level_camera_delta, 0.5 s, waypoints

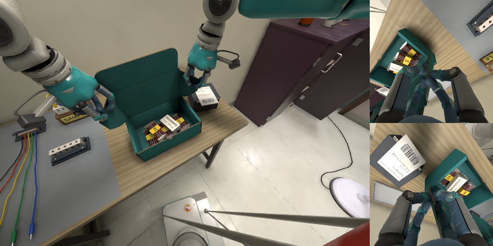R 33 255 357, -19 98 7, -89 -14 -44, 7, tips 0 -10 121, 8 0 120, 0 10 122, -8 0 120. L -222 247 225, 6 98 19, -87 14 -47, 11, tips 0 8 118, 16 0 122, 0 -16 122, 4 0 106. Base. Head -17 53. Camera 438, 0 80 60, 100 0 0

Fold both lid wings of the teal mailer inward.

R489499483500541501493t500506497i491500495m500489494r509500495 L519504499501458501489t500500500i487500493m500513493r487500513 B500500500
